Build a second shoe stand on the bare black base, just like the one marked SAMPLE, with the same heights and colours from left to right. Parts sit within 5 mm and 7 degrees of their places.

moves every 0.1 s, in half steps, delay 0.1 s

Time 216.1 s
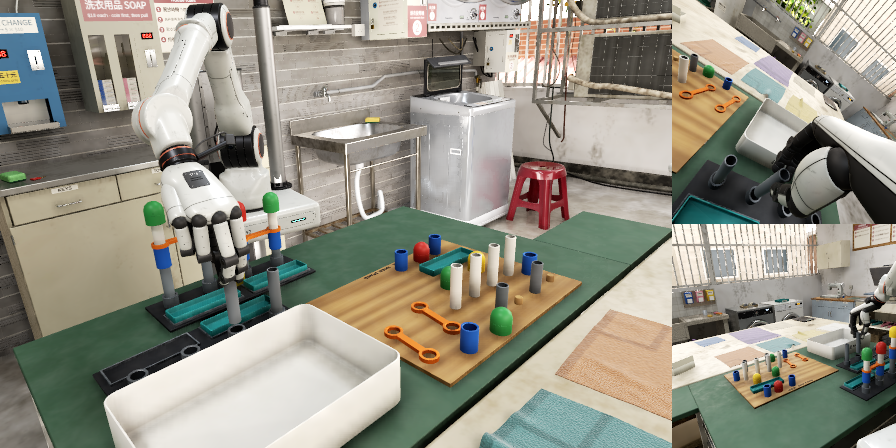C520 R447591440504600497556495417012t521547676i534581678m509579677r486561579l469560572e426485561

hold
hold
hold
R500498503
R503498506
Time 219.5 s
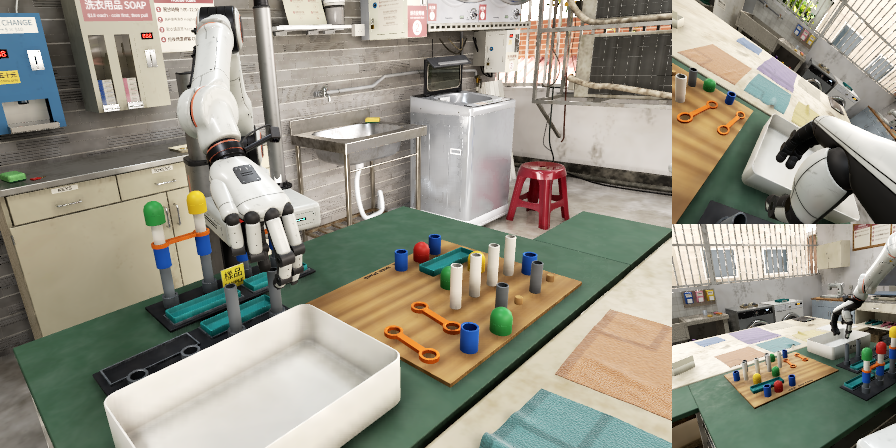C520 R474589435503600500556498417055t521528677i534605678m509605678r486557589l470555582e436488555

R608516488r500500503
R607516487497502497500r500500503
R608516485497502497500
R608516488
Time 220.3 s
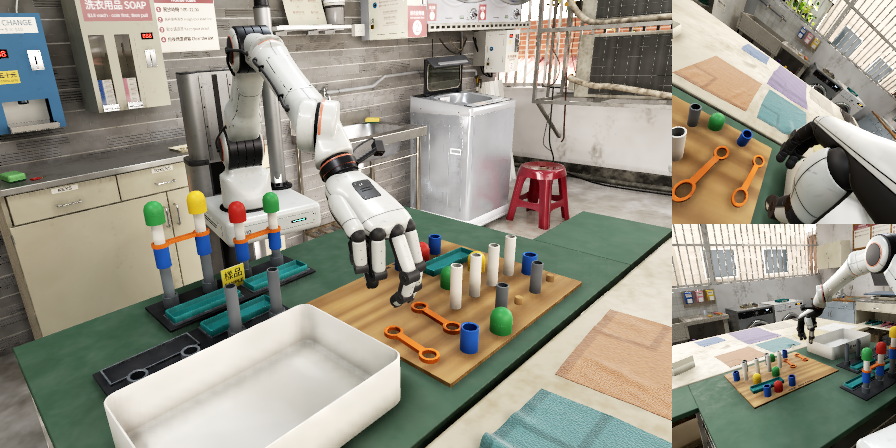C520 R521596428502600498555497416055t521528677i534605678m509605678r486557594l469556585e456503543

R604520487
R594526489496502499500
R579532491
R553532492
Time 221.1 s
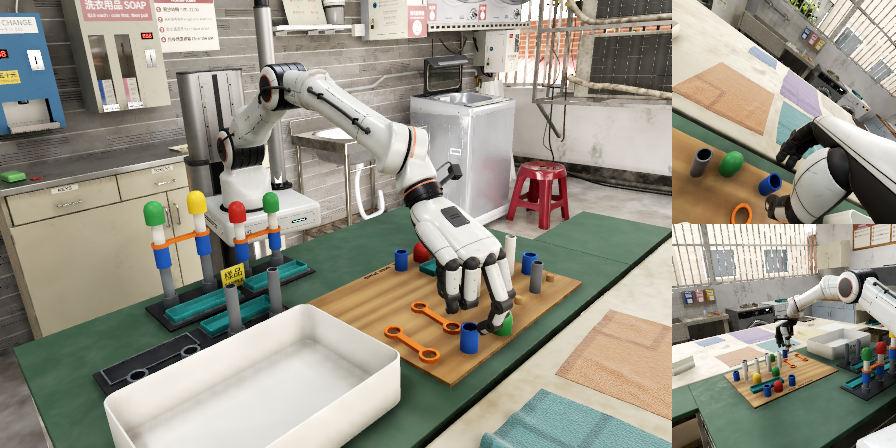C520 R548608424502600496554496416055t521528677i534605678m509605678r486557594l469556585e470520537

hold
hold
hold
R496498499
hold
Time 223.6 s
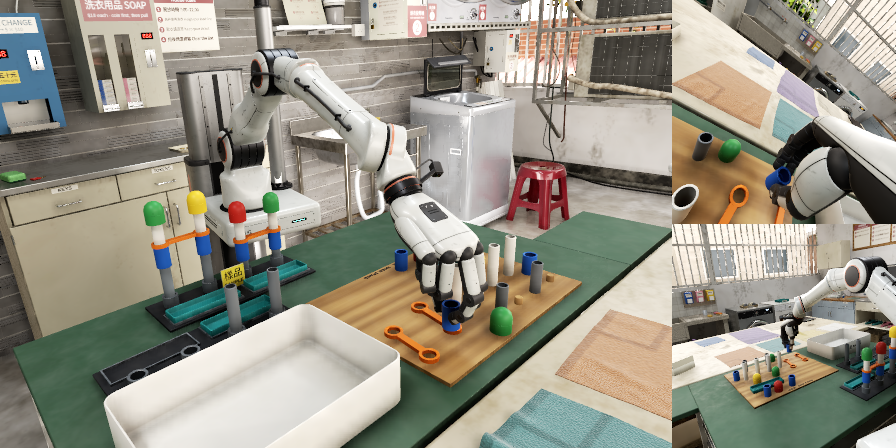C520 R536603429503600495554494416021t521545676i534587678m509587678r486559581l469559574e460505543

R404462534
R404462534t501511497i499495499r499502499
R404462534
R404462534t501510497m500495498
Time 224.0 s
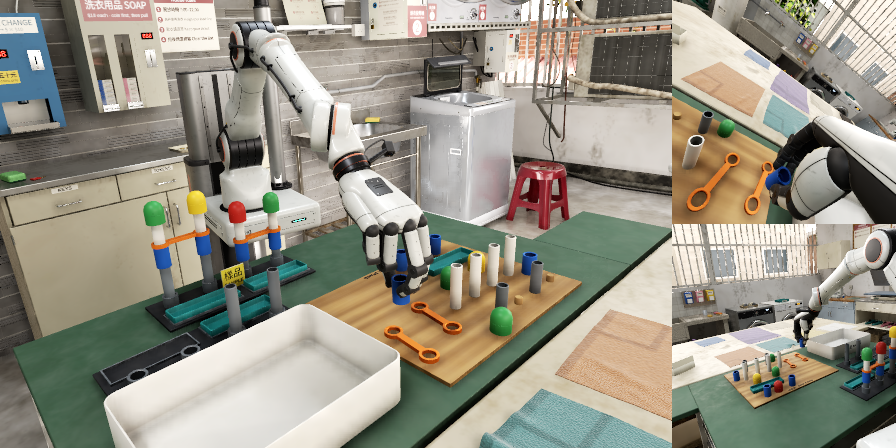C520 R516594436504600495555493416021t521545676i534587678m509587678r486560580l469559572e449492553

R402460535
R404460534503498503500
R407462534t501510498
R404464534
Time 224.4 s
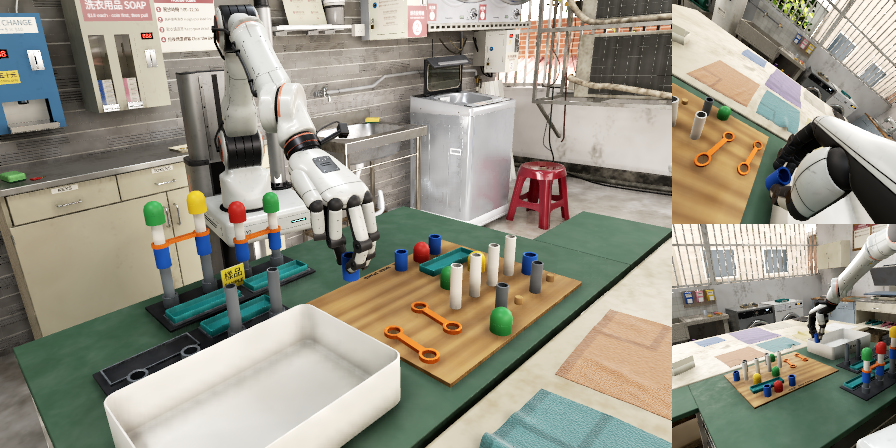C520 R495586443504600495555493417021t521544676i534587678m509587678r485561580l469559572e439484565

R402462535503498500500t501511497
R402464535
R408472532t501509497i499496498
R420486527t501509498
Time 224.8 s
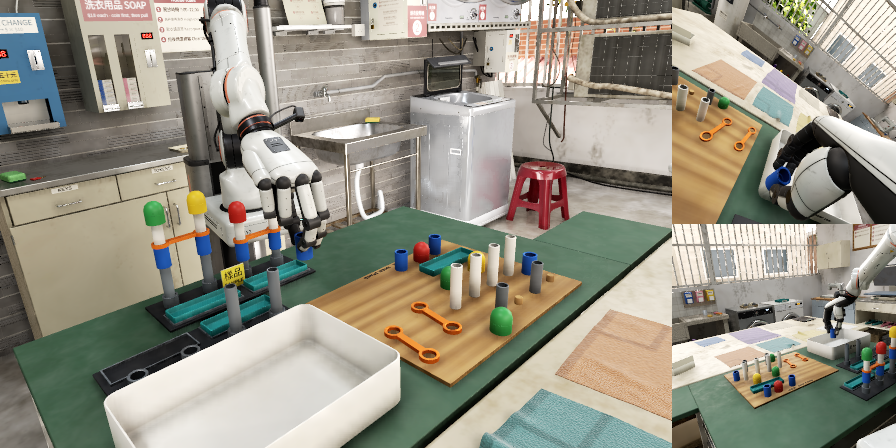C520 R475578451505600495556493417021t521544676i534587678m509587678r485561580l469559572e432479576

R443504521
R464516513t502514496i499493498m500493497
R483514506t502516495
hold
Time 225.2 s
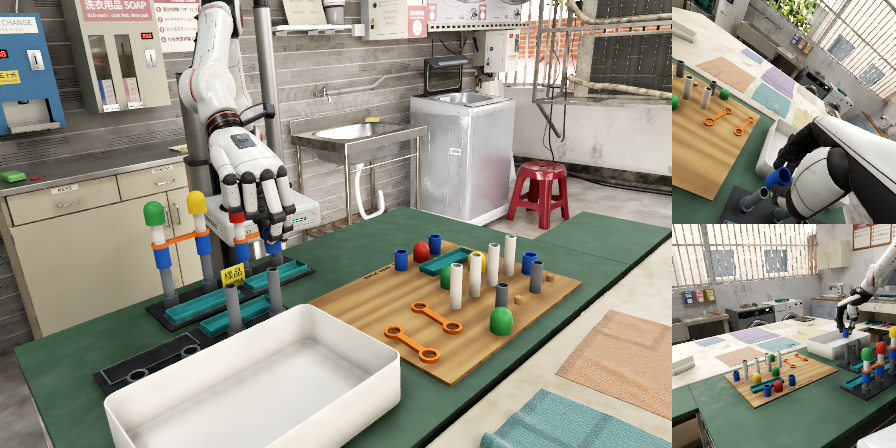C520 R464579455505600495556494417021t521544676i534587677m509587677r485561580l469559572e430478578

R499500501t502515496m499492497
hold
R499502501501500501500
R499516501500500503500
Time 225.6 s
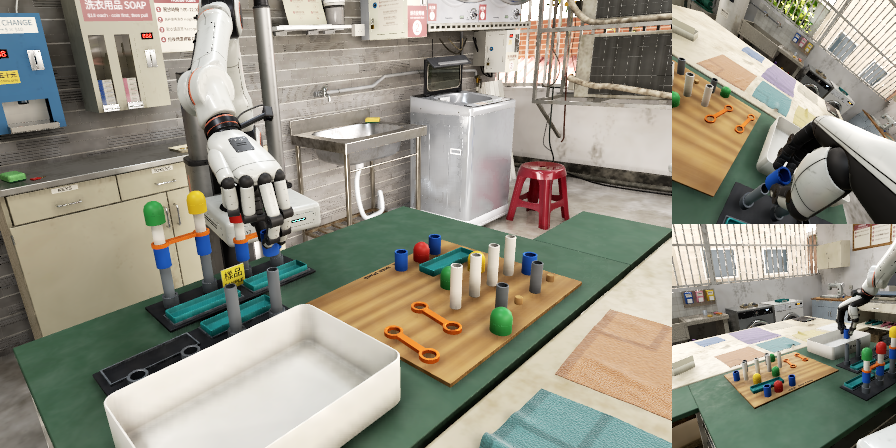C520 R464580455504600496556494417020t521545676i534587678m508587677r485561580l469559572e430478578

R499532501497500506500
R500534503
R500524503
R499520501499500501500
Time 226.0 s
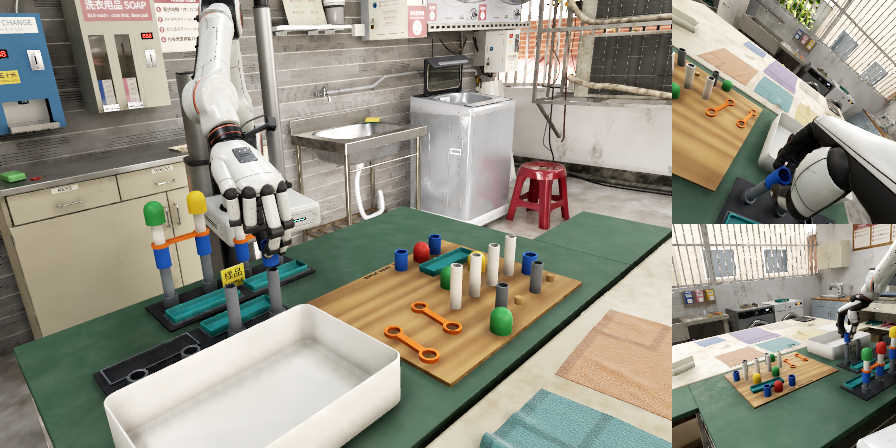C520 R464586455502600496556495417020t521545676i534587678m508586677r485561580l469559572e430479576

R499520501
R501524501
R499528501
R499518501
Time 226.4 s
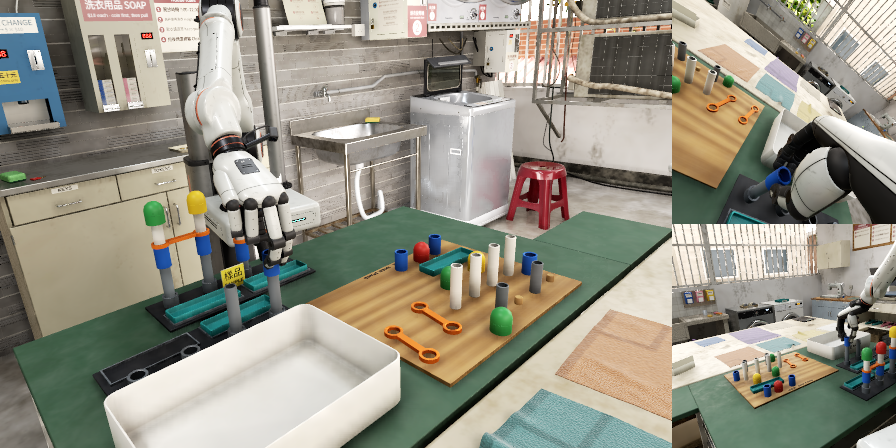C520 R464591455501600495556496417020t521545676i534587678m508586677r485561580l469559572e431480573

R499506501
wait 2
R500500503t501507498i499496499m500496498
Rt501500500i500499500m500499500
R500498503t500499500i500501500m500501500
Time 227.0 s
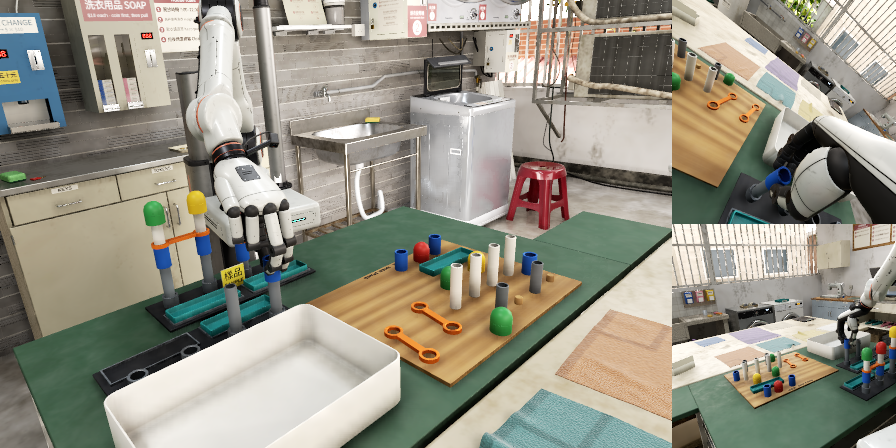C520 R464593455501600495556495417022t521544676i534587678m508587677r485561580l469559572e431480573

R500492503t500499500i500502500m500502500
R503466506t500499500i500503500m500503500
R512442511t500498500i500503500m500503500
R541454535500502500500t500492500i500508500m500509500r500499502l501498504
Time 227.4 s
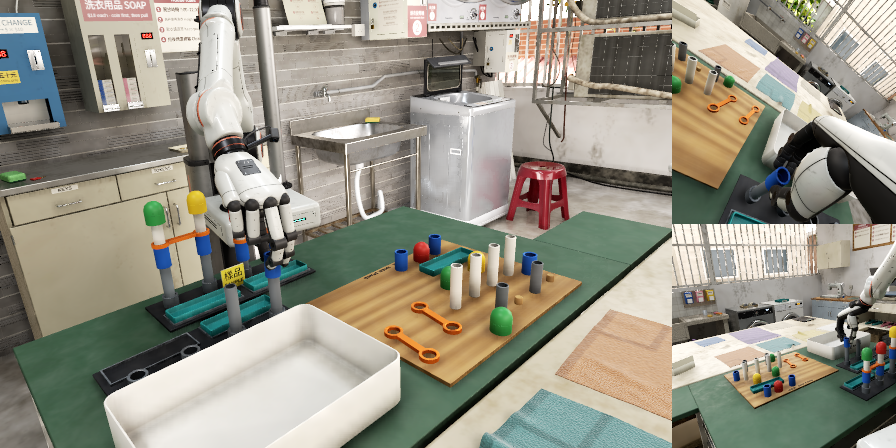C520 R465586456501600495556495417027t521542676i534590678m508590678r485561580l469559572e431479577

R572484558501504499500t500486500i500513500m500514500r500497509l500498504
R586508569501504499500t500489500i500511500r500499507l501497508
R585518567500506500500r500499504l500499505
R586524569501506499500i499502500r500500503l500500504
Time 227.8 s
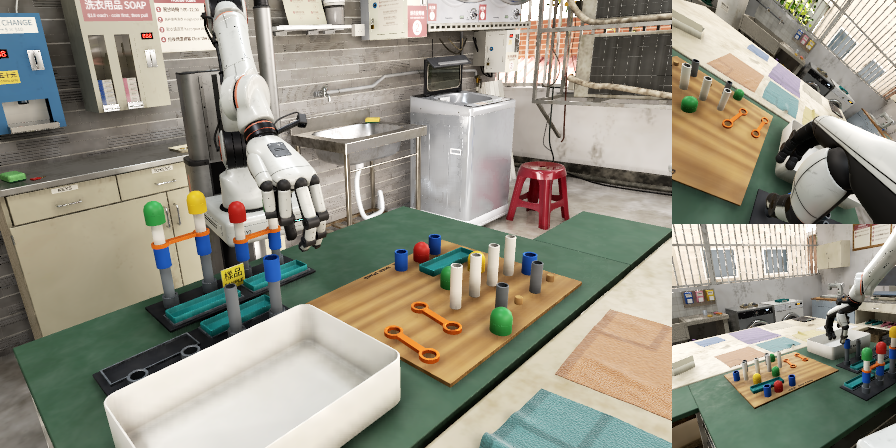C520 R482586469501600495553495415053t521529676i534603678m508604678r486559588l469556580e432477586

R585524567501506499500r500500503l501500502
R576522559500506497500m501501500r500500503l501500502
R567520554r500500503l501500502
R564518551503504497500l501500502
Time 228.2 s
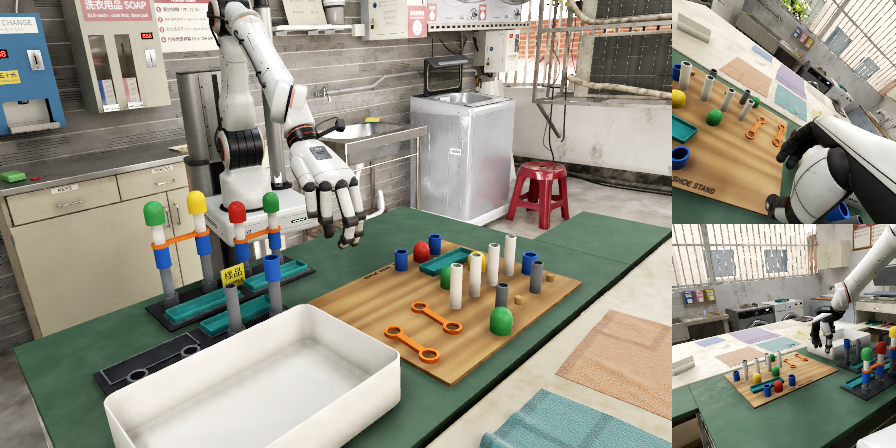C520 R499592482501600495549495413054t521529676i533604678m509605678r486558591l469556583e434476589

R563518550503506497500r500499502
R562518548l500499501
R563520553501504499500r500499501
R568522557501506499500
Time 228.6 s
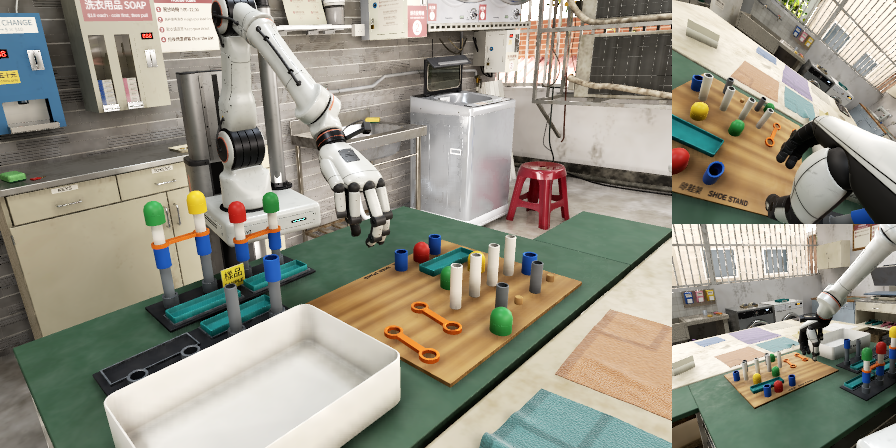C520 R513596492501600495546495411054t521528676i533604678m509605678r486557593l469555585e437476590

R572528558500506497500
R567534554
R556538546503502497500
R537536531
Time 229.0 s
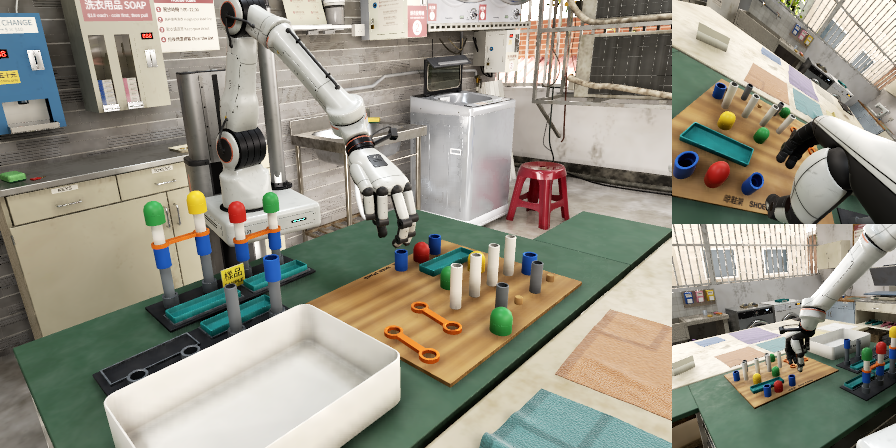C520 R528603503502600495543495410054t521528676i533604678m509605678r486557594l469555585e444478587

R519532518
R505518507
R499504501
R497498500
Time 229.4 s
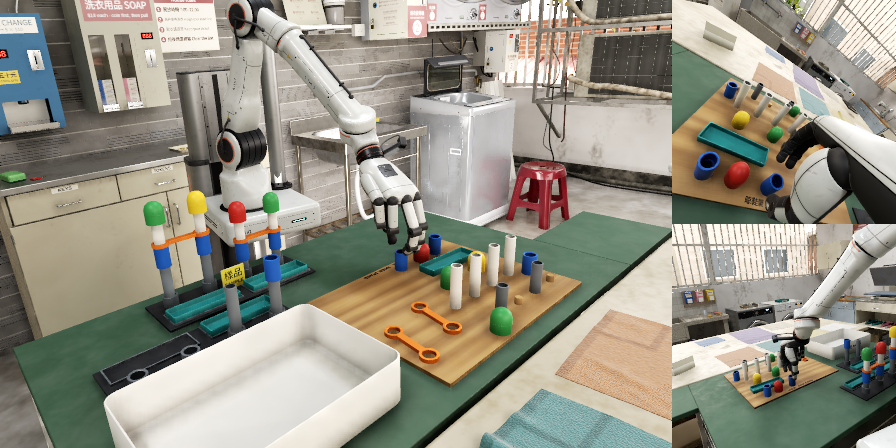C520 R531607505502600496543495410054t521528676i533604678m509605678r486557594l469555585e447479586

hold
R497502500t500503500i500497500m500496500
R496518499t500509500i500492500m500491500
R496530499497500500500t500511500i500489500m500488500
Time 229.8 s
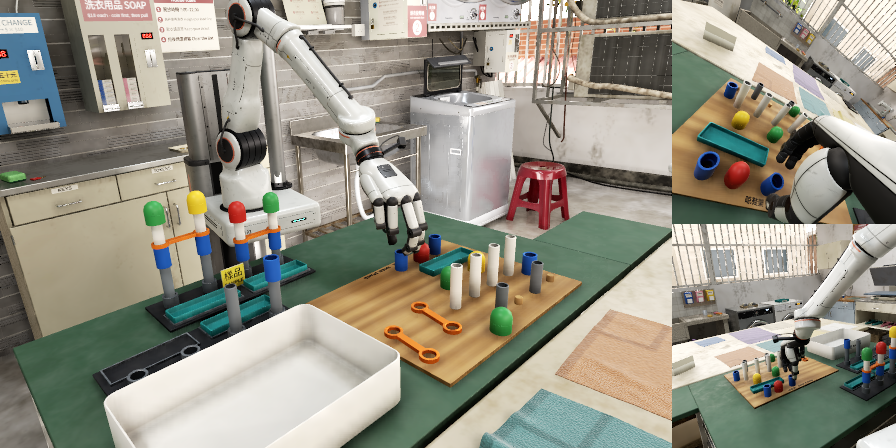C520 R530609505502600496543495410047t521532676i533600678m509600678r486557594l469555585e448479585

R499530499t500510500i500489500m500488500
R500520500t500509500i500491500m500495500
R497510500t500503500i500496500m500495500
Rt500502500i500497500
